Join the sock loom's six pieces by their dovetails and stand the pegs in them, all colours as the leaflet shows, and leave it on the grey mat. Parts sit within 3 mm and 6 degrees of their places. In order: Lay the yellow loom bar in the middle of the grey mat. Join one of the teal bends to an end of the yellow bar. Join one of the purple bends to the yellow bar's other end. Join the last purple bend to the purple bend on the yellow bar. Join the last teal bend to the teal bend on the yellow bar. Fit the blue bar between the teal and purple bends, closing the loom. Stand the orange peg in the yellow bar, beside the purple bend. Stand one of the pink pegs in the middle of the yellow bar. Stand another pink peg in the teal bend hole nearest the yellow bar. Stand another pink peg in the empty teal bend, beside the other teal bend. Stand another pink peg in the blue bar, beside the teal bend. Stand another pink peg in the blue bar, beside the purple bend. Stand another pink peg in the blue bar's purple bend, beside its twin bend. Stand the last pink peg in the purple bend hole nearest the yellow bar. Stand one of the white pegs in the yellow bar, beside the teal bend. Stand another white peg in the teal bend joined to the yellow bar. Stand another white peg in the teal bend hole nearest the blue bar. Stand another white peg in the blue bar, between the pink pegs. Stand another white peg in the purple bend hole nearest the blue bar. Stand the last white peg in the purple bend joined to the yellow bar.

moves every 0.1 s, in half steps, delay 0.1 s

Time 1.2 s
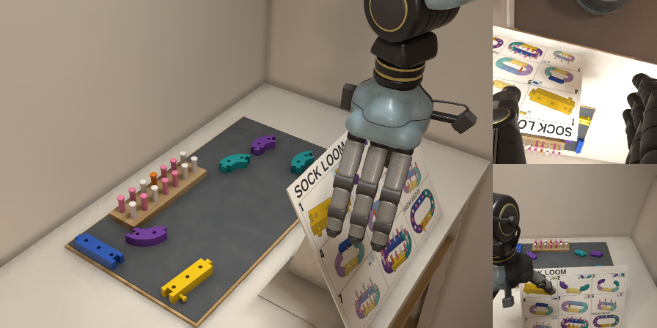C536 R553629415500600500459500409152t500408676i530590678m500590678r470590678e609488344

hold
R500496500t500503500i500497500m500497500r500497500
R500490500t500507500i500493500m500493500r500493500
R500486500t500510500i500490500m500490500r500490500
R500484500t500511499i500489499m500489499r500489499
R500488500t500509499i500490499m500490499r500490499
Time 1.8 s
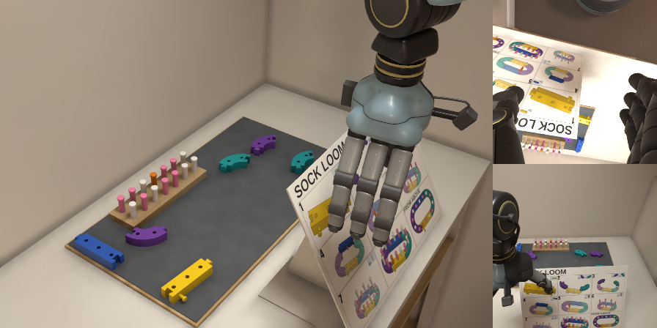C536 R553627415500600500459500409142t500416677i530581679m500581679r470581679e610487344

Rt500508500i500490500m500490500r500490500
Rt500507500i500490500m500490500r500490500
Rt500506500i500489500m500489500r500489500
Rt500507500i500488500m500488500r500488500
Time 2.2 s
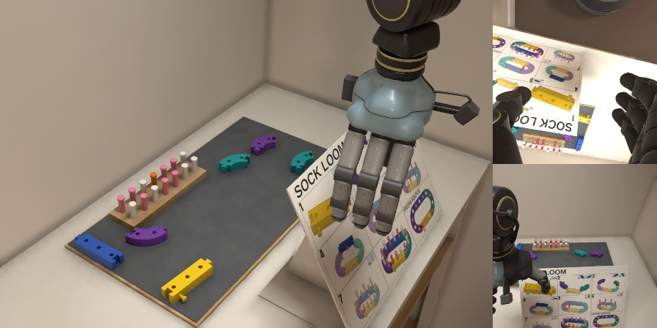C536 R553626415500600500459500409120t500425676i530569678m500569678r470569678e611487343

Rt500507499i500488500m500488500r500488500
Rt500508499i500488500m500488500r500488500 B502500499
Rt500509499i500488500m500488500r500488500 B510500495
Rt500509500i500488500m500488500r500488500 B523500489
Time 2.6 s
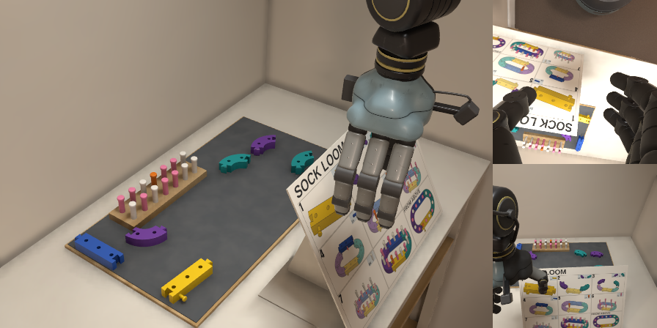C536 R553626416500600500458500409098t500433676i530554678m500554678r470554678e610487344

Rt500510500i500488500m500488500r500488500 B537499482
Rt500511500i500488500m500488500r500488500 B549499476
R501502503t500511500i500488500m500488500r500488500 B558499472
Rt500511500i500488500m500488500r500488500 B564498470
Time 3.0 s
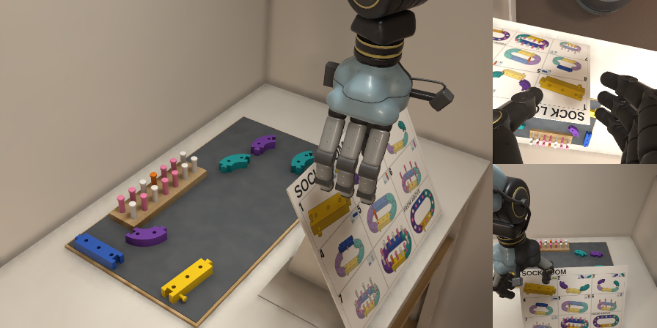C536 R545626429500600500454500411073t500444676i530541678m500541678r470541678e596487356

Rt500511500i500495500m500495500r500495500 B565498468
Rt500511500i500495500m500495500r500495500 B561498471
Rt500512500 B554499475
Rt500512500 B544499480
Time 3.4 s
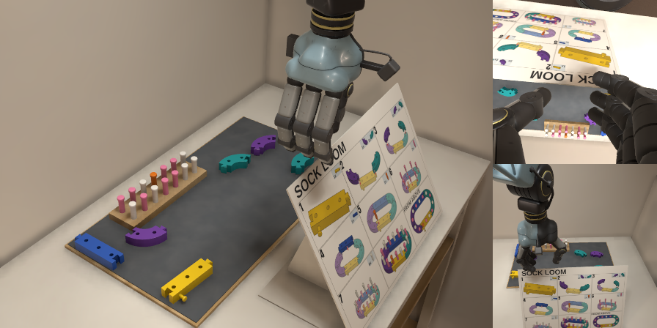C536 R533626450500600500446500416053t500456676i530532678m500532678r470532678e578487373

Rt500502500i500498500m500498500r500498500 B531500486
R501498498t500501500i500499500m500499500r500499500 B515500492
Rt500502500
Rt500502500
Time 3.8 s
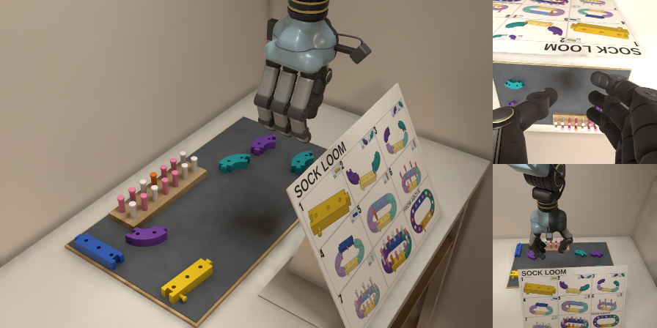C536 R528626460500600499443500418045t500462676i530530678m500530678r470530678e573487378

Rt500508498i500496499m500496499r500496499
Rt500502500i500501500m500501500r500501500
Ri500501500m500501500r500501500
Rt500501501
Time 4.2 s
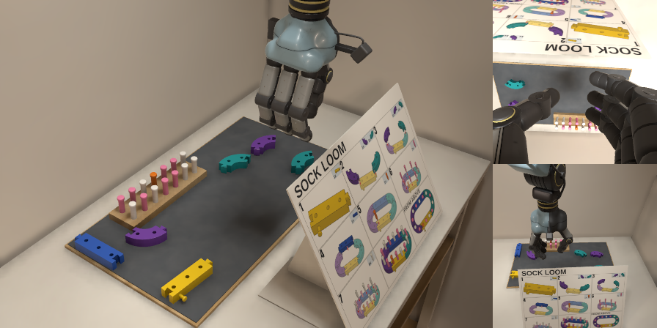C536 R529626459500600500443500418039t500466675i530529678m500529678r470529678e573487378

hold
hold
hold
hold
R494500498500506500500
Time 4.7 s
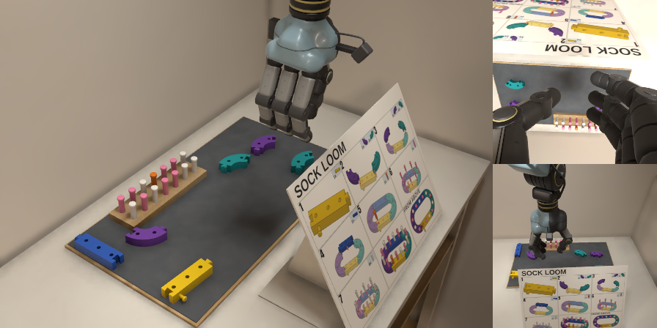C536 R529626459500600500443500418039t500467676i530530678m500530678r470530678e573487378

R484500492500516500500
R462500481500538500500
R441500470499560502500
R429500463499574502500
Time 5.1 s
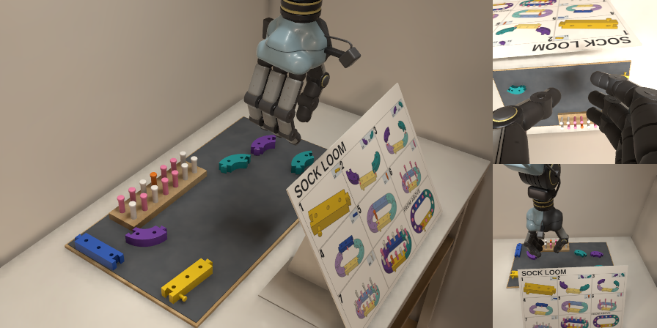C536 R522626456500600499425499434039t500467676i530530678m500530678r470530678e569488376

R426500460499578502500
R424508459499578502500
R421520460499580504500
R421538460499582504500e436522477
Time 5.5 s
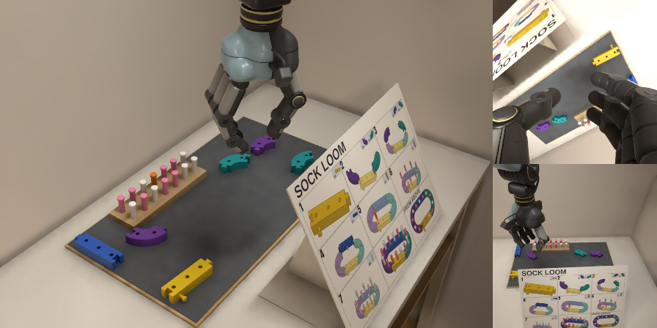C536 R506628448498600500401498484039t500467676i530530678m500530678r470530678e561490372

R420560458501584503500
R416580456501584503500
R420596458501582503500
R427606462501576503500
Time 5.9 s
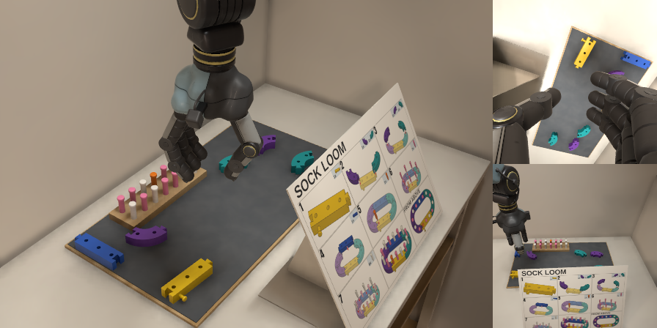C536 R490643439498600501409497542039t500467676i530530678m500530678r470530678e543498367

R445610472501556503500
R466612482501534503500
R489612496501514503500
R498610499501504503500e452556535
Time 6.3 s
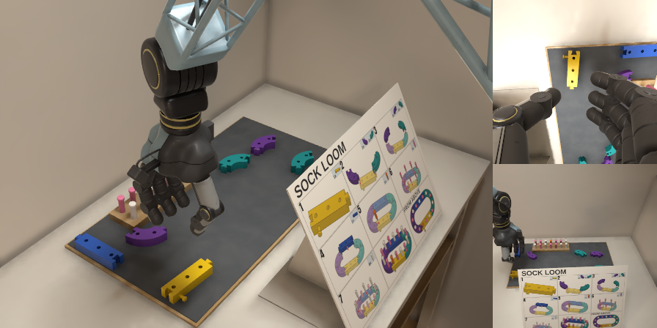C536 R482665435498600502425497566039t500468676i530530678m500530678r470530678e527510369

R500602500e459554538
R502590501e468548537
R504564501e480534529
R502536501
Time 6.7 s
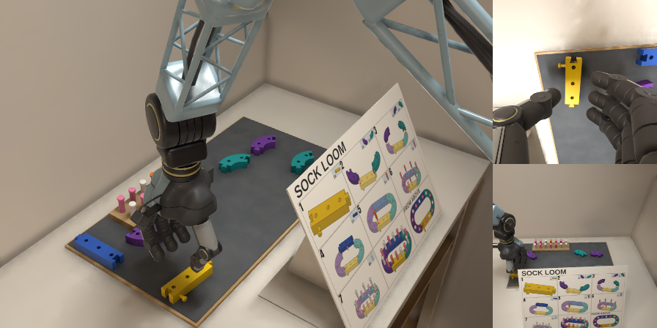C536 R482684435498600503425497566039t500467676i530530678m500530678r470530678e520521375

R500514500
hold
hold
hold
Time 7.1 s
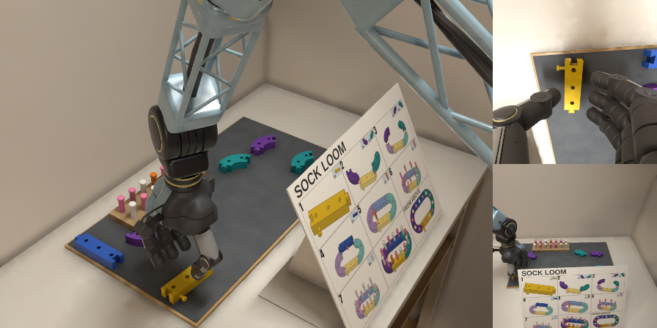C536 R482685435497600503425496566039t500468676i530530678m500530678r470530678e519522377

R502506501
R504514501
R506520502
R504520501
R504526501
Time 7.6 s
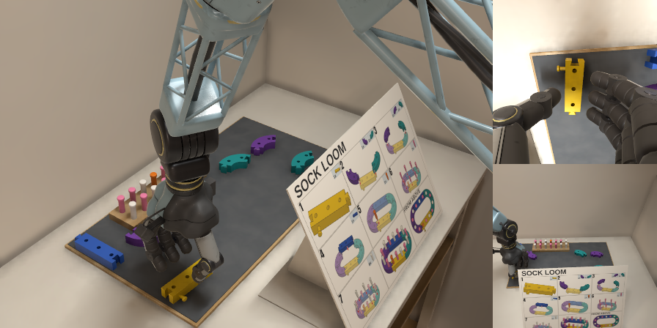C536 R483688436497600503425496566039t500468676i530530678m500530678r470530678e519523378

R502532501
R500532500
R498522499t500502500i500499500m500499500r500499500
R500512500t500505500i500495500m500495500r500495500
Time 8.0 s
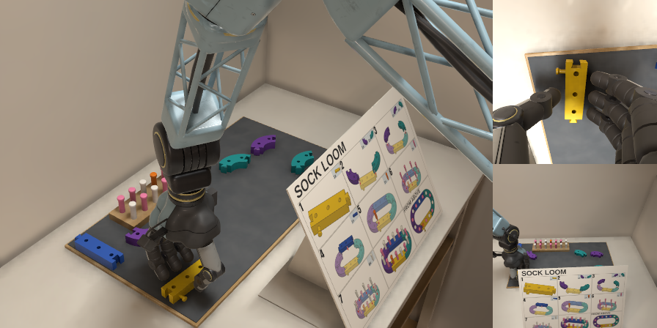C536 R483694436497600503425496566039t500468676i530530678m500530678r470530678e517527381

R502508501t500509500i500492500m500492500r500492500
Rt500510500i500489500m500489500r500489500
Rt500504499i500499500m500499500r500499500
Rt500507497i500498499m500498499r500498499
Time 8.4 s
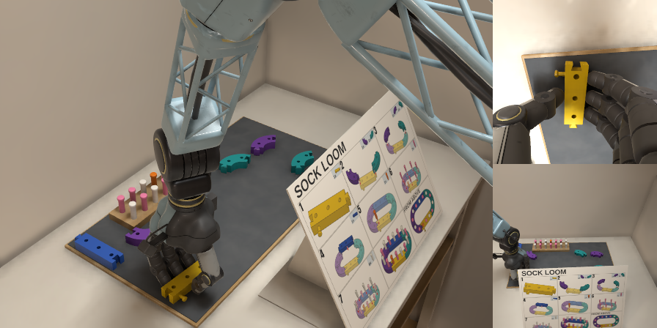C536 R483696436497600503425496566026t500474676i530524678m500524678r470524678e517528382

R500500500t500513495i500496498m500496498r500496498
Rt500513495i500494498m500494498r500494498
R500498500t500513496i500492498m500492498r500492498
R502490501
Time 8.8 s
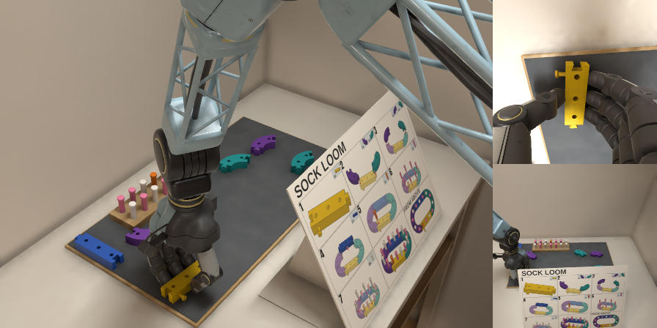C536 R483696436497600503425496566025t500476675i530524678m500524678r470524678e517528382

R503482503
R512474518
R525472536500498500500
R542478562500496500500
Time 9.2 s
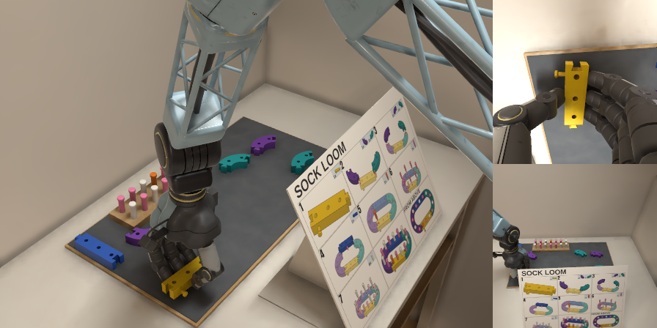C536 R484692438497600503425496566025t500475675i530524678m500524678r470524678e519525383

R556490580498494499500
R567500596498492499500e537506570
R572502602500492500500e540508574
R572500602500492500500e542510573
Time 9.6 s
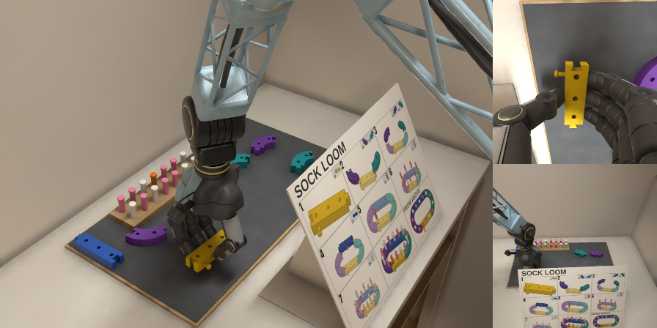C536 R496690454497600502422496562025t500475675i530524678m500524678r470524678e527525396

R570498599500492500500e542510568
R562502587500494500500
R551506572502496501500
R532514545
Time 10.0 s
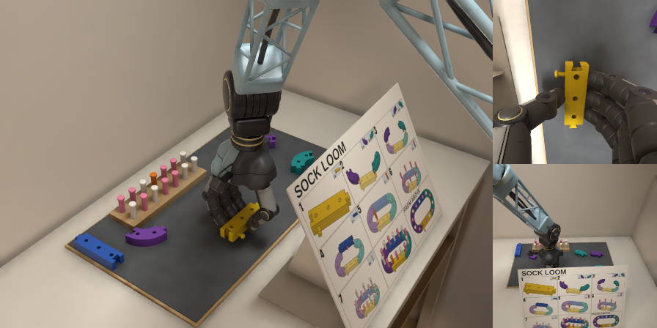C536 R509690473497600502419496559025t500475675i530524678m500524678r470524678e534528409

R516516524502498501500
R505512509
hold
hold
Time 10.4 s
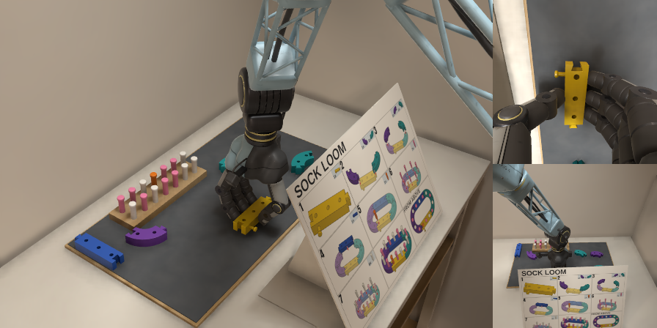C536 R512693478496600502418496557025t500475675i530524678m500524678r470524678e536530412

hold
R501506498501500503500
R501514498503500503500t500510497i500495498m500495498r500495498
R501516498503500503500t500503499i500498499m500498499r500498499
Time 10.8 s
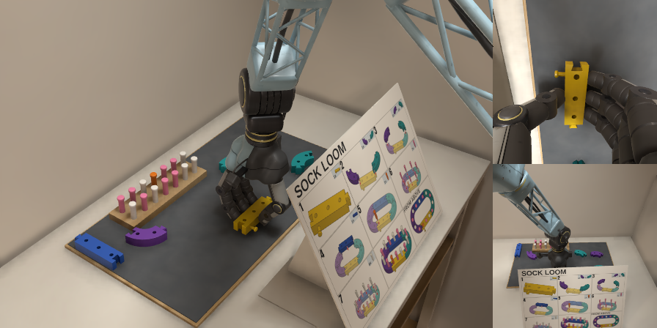C536 R513694478496600503418495557025t500475675i530524678m500524678r470524678e537530413

R498512499t500499500i500501500m500501500r500501500
hold
Rt500499500i500501500m500501500r500501500
Rt500499500i500501500m500501500r500501500
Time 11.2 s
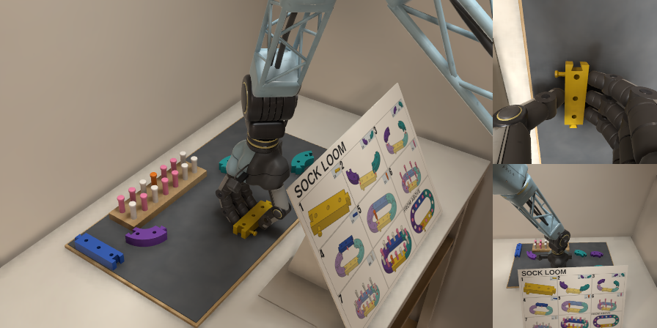C536 R512696478495600504418493557028t500474675i530525678m500525678r470525678e537531414

Rt500496500i500503500m500503500r500503500
Rt500493500i500506500m500506500r500506500
Rt500491501i500505500m500505500r500505500
R500496500t500491501i500503500m500503500r500503500
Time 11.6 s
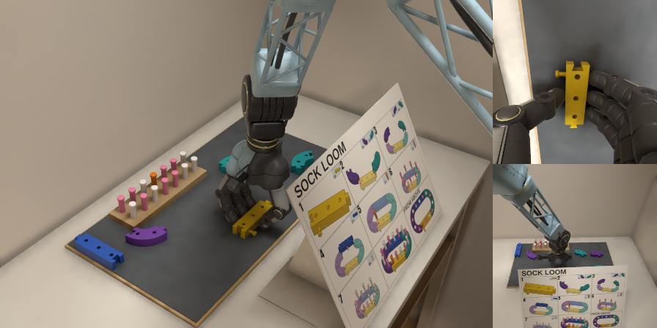C536 R512696478495600504418493557034t500472675i530529678m500529678r470529678e537531414

R502488501t500491501
R503466503t500495501
R506440511t500501500
R517416533
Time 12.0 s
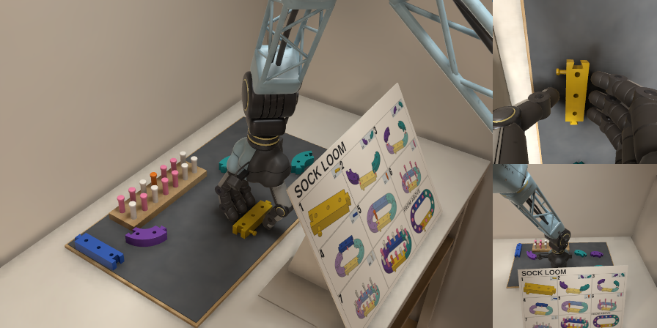C536 R513691479495600504418493557044t500464676i530531678m500531678r470531678e539526411

R532404556498502499500
R547402583e534472501
R555406599498504499500
R558424609499504497500t500501500
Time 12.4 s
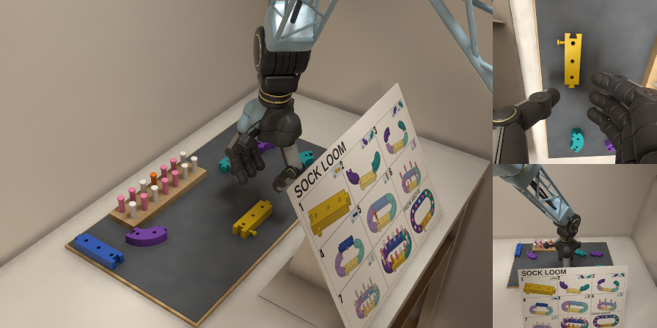C536 R520672491495600504419493558041t500466676i530531678m500531678r470531678e546520411

R561446612499506497500
R560474610499504497500
R559498607499504497500
R553524599
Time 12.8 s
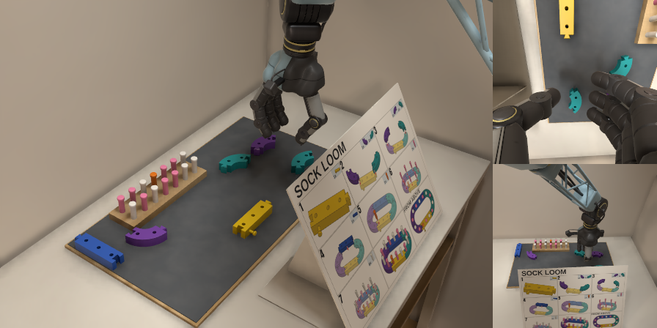C536 R532663513496600503421495561041t500467676i530531678m500531678r470531678e552526422

R546550585500504500500
R532574556e505570553
R516588530
R504586510
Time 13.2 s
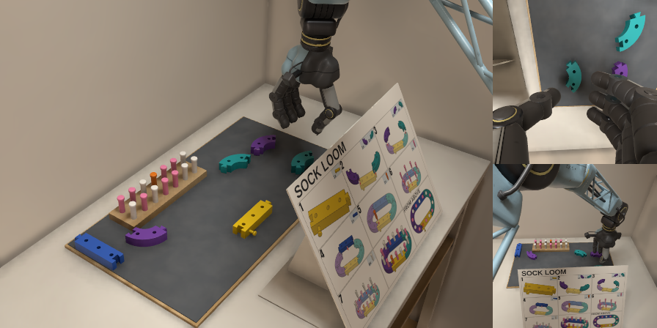C536 R540674528497600501422497563041t500467676i530531678m500531678r470531678e554540434

R500572504
R500548500
R499526497
R501508498
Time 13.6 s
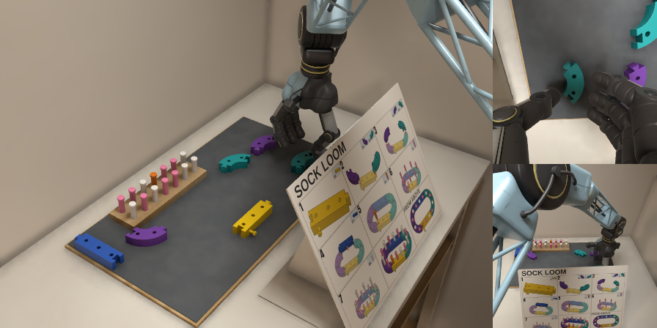C536 R541687529497600502422496562041t500467676i530531678m500531678r470531678e554546437

R500502500
hold
hold
hold
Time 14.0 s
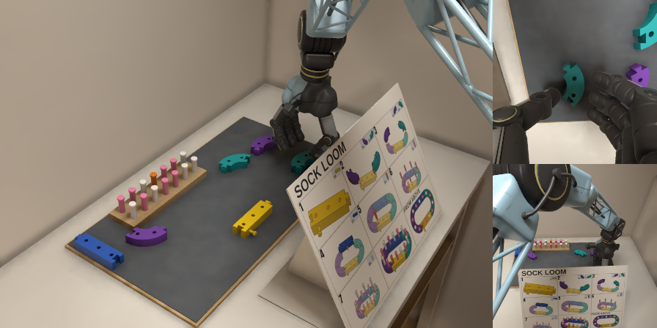C536 R541688529497600503422496562041t500467676i530531678m500531678r470531678e553547437

R496510499
R494520500
R494528500
R497528501
R500524500
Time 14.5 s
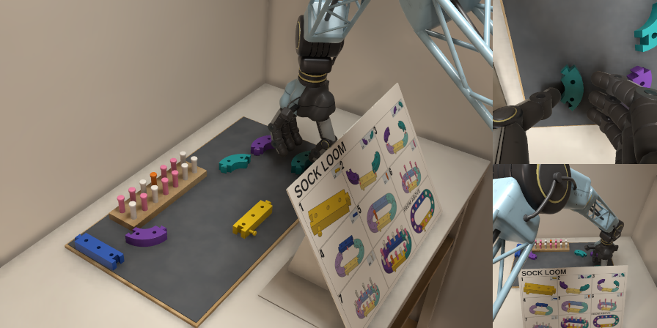C536 R540692529497600502422496563041t500467676i530531678m500531678r470531678e553550438

R500520500t500502500i500498500m500498500r500498500
R501514498t500505500i500495500m500495500r500495500
R501508498t500508500i500491500m500491500r500491500
Rt500511500i500489500m500489500r500489500
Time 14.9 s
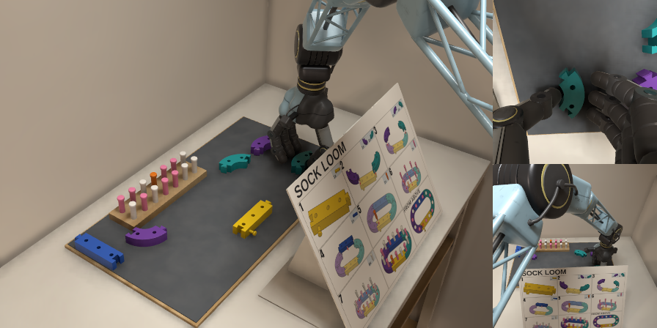C536 R540696529497600502422496562035t500470676i530528678m500528678r470528678e553552439

Rt500502500i500499500m500499500r500499500
R500500500t500506498i500498499m500497499r500498499
Rt500511495i500497498m500495497r500497498
Rt500513495i500495498m500492497r500495498
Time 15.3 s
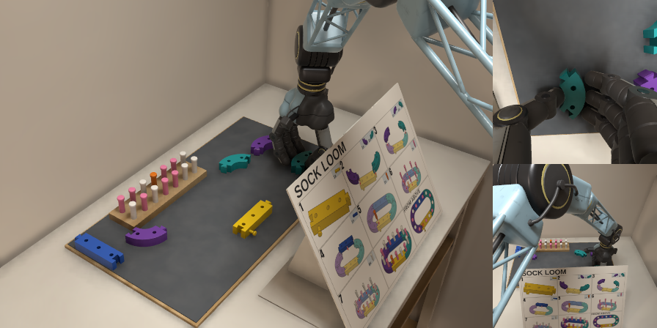C536 R540696529497600503422496562027t500475676i530523678m500525678r470523678e553552439

Rt500513496i500494498m500490497r500494498
R500492500498502499500t500510497m500488497
R499482497498504499500m500487497
R494468493500514500500t500510497i500496499r500496499
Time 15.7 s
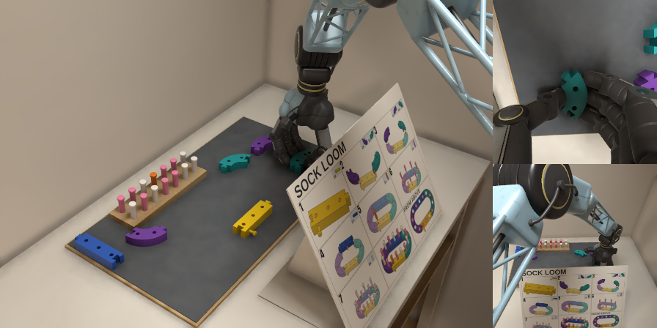C536 R540695529497600502423496563025t500478675i530519676m500526678r470519676e553551439

R488464487502530501500
R480472479502552501500
R473486470500570500500
R469498464500584500500e433500456
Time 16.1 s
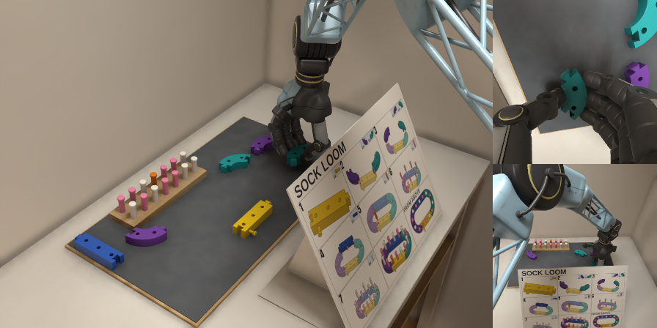C536 R537689526497600504442495581025t500477675i530519677m500525678r470519677e547547433

R467500463500590500500e429504450
R467500463502590501500e429508450
R469500464500590500500
R467498463501590498500
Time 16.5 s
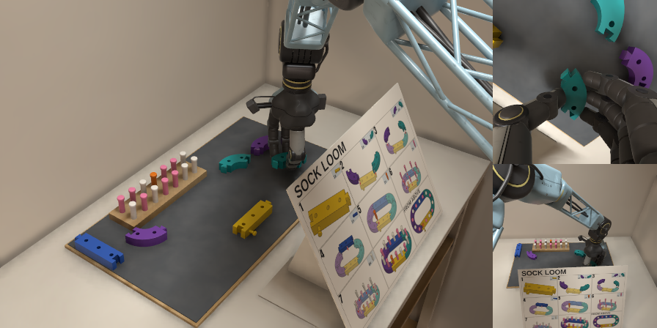C536 R531689519499600505501495600025t500477675i530519677m500525678r470519677e533548423

R467500463501590498500
R467500463503588499500
R469500464501586498500
R469500464500586500500e444530452
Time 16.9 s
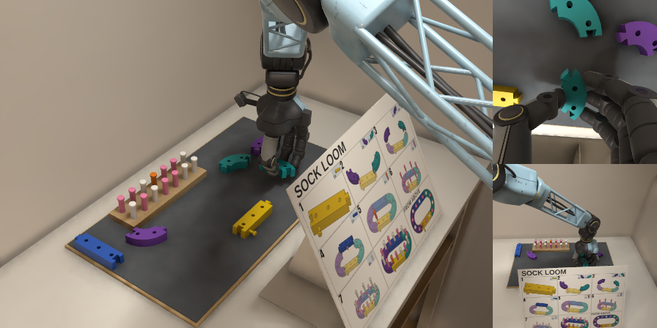C536 R524689512503600505560494580025t500477675i530519677m500525678r470519677e521552413

R470500467501586498500
R473502470501578498500
R475500475501568498500
R484500481500548500500
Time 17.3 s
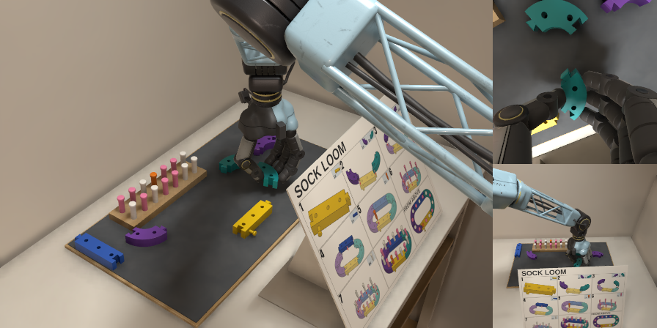C536 R519689505506600502594493534025t500477675i530519677m500525678r470519677e512557405

R489500489500526500500
R498500495500510500500
hold
hold
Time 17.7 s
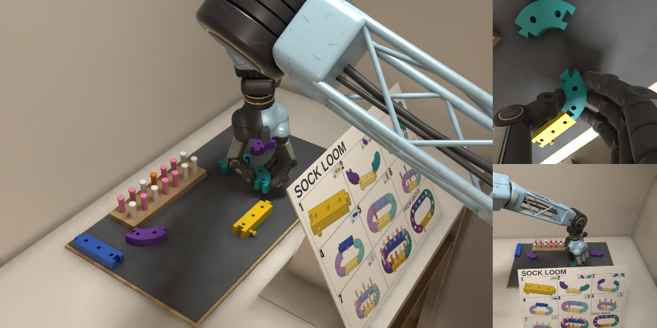C536 R517689503507600501598493517025t500477675i530519677m500525678r470519677e510558404

R507498488
R514500475499500497500
R517500468
R514502471501502498500
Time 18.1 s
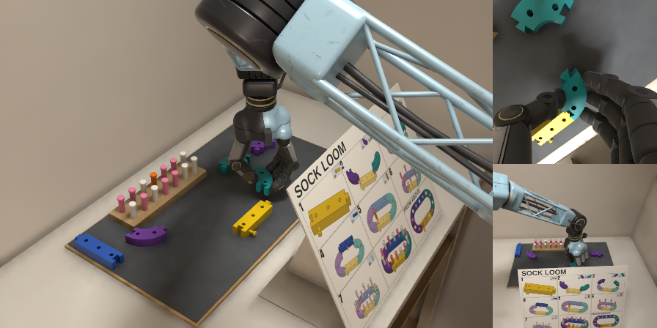C536 R519689500508600501598492517025t500477675i530519677m500525678r470519677e510556401

R512502481501502498500
R506506490
R501506498
R500506500
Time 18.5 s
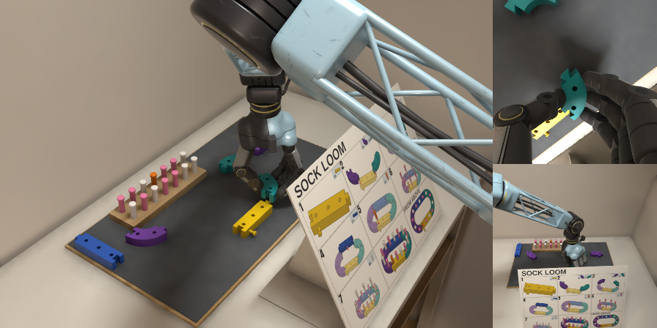C536 R520690496509600501598491516025t500477675i530519677m500525678r470519677e509555400

R502504501
R502504501
hold
R498502499
